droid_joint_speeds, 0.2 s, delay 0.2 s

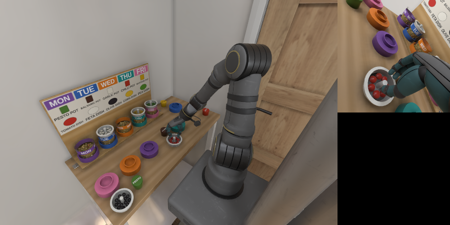R joints 71 10 35 137 54 39 -121, 352 -86 937, 0 0 -100, 76 64 0, 25, tips 13 20 105, 18 58 106, 3 58 106. Torso joints 586. Base. Camera 2 372 1486, 53 -62 -58, -77 -64 -2

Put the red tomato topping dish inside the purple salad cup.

[-0.01, 0.12, -0.01, 0.00, 0.04, -0.10, -0.10, 0.89, 0.000, 0.011, 0.000, 0.000, -0.020, 0.000, 0.000, -0.021, 0.000, 0.000, 0.000, 0.000, 0.00]
